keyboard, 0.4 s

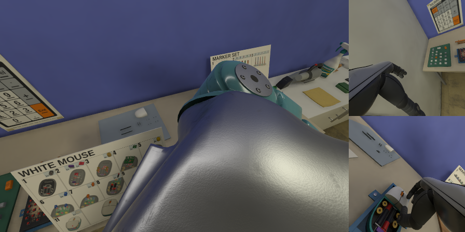R 155 607 327, -5 99 13, -36 -14 92, 14, tips 17 27 107, 17 68 111, 6 43 74. L -504 215 -373, 0 100 0, 93 0 -36, 96, tips 15 12 123, 21 -106 124, 4 -106 125. Base. Head -69 51. Camera 1465, 0 78 63, 100 0 0

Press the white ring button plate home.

R> r2 thumb 0 -2 0 index 1 1 -2
